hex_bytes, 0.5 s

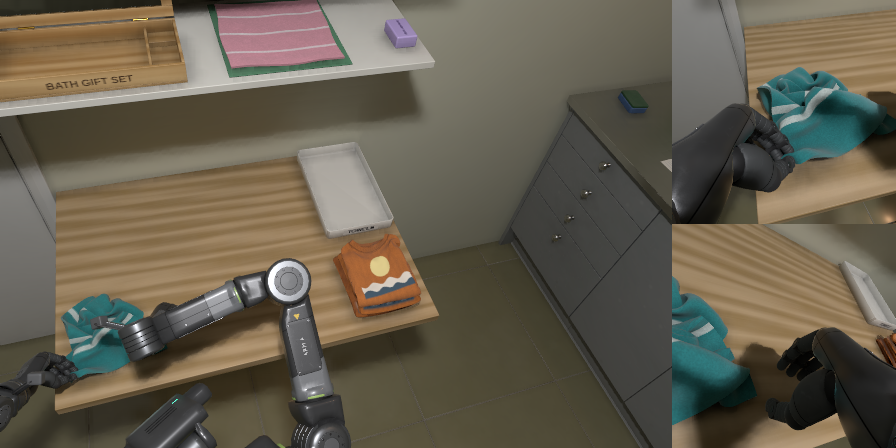R -295 1169 596, -7 100 3, 22 -2 98, 36, tips 15 21 124, 21 73 125, 4 72 125, -12 73 122, -28 75 109. L -489 1202 499, 50 84 21, 39 0 -92, 0, tips 16 -44 122, 20 -58 125, 4 -56 123, -13 -53 121, -28 -55 110. Base. Camera 1244, 7 77 63, 100 -9 0

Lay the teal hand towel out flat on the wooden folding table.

8657D88BA7BF7C6B11A0B8008008008017F380280080280C800800800800800800800800800800800800FFF800800800800800800800800800800800800800800800800800800
